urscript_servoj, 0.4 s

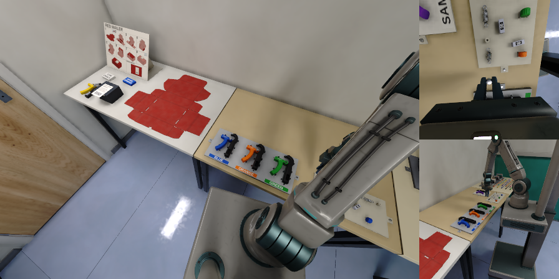R joints 21 31 -15 125 17 25 51, 393 -228 900, 0 -1 -100, -98 18 0, 12. Torso joints 565. Base. Camera -9 170 1563, 53 16 -84, 29 -96 0
servoj([0.3659, 0.5387, -0.2674, 2.1893, 0.2955, 0.4427, 0.8895])
rq_move(227)
set_torso([0.565])
set_base([0.000, 0.000, 0.0000])

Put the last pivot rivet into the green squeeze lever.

servoj([0.0877, 0.4962, -0.2553, 2.2822, 0.3017, 0.3895, 1.1605])
rq_move(254)
set_base([0.000, 0.000, 0.0002])
